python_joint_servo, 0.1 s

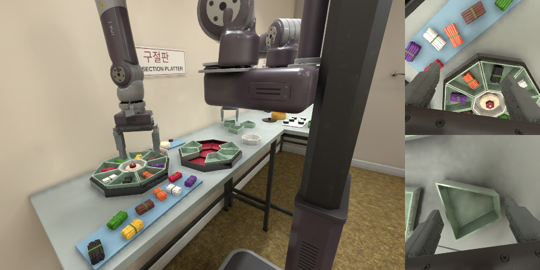R joints 38 95 -2 38 0 49 24, 487 -525 46, 0 -1 -100, 88 48 -1, 91. L joints 23 34 31 119 2 -5 -71, 301 293 150, 0 0 -100, 72 70 0, 91. Torso joints 907. Base. Camera -167 553 372, 61 -72 -33, -77 -63 -4
right.servo_j([0.666, 1.662, -0.041, 0.667, -0.008, 0.850, 0.410])
right.gripper.move(0.091)
left.servo_j([0.409, 0.597, 0.540, 2.085, 0.034, -0.082, -1.240])
left.gripper.move(0.091)
torso.move(0.907)
base.move(0.000, 0.000, 0.000)

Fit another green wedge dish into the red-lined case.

right.servo_j([0.666, 1.710, -0.055, 0.621, -0.008, 0.859, 0.409])
